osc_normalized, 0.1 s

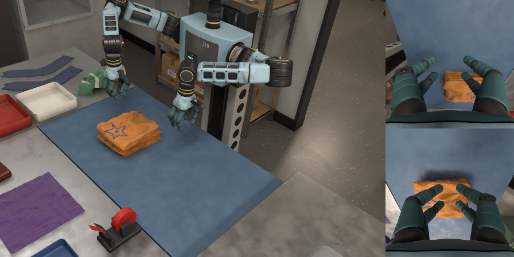R 483 -121 165, -1 3 -100, -100 -2 1, 22, tips 18 -19 131, 19 19 131, -19 20 131, -19 -19 131. L 423 215 175, 0 -4 -100, 100 2 0, 48, tips 19 32 131, 19 -32 131, -19 -32 131, -19 32 131. Base. Camera 1233 993 994, -60 -53 -60, -70 71 7

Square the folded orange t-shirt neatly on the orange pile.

[-0.001, 0.019, -0.002, 0.000, 0.000, 0.000, 0.59, 0.000, 0.009, -0.001, 0.000, -0.006, -0.001, 0.000, 0.000, 0.000, 0.000, 0.000, 0.000, 0.000, 0.000, 0.000, 0.000, 0.000, 0.000, 0.14, 0.000, 0.000, 0.000, 0.000, 0.000, 0.000, 0.000, 0.000, 0.000, 0.000, 0.000, 0.000, 0.000, 0.000, 0.000]
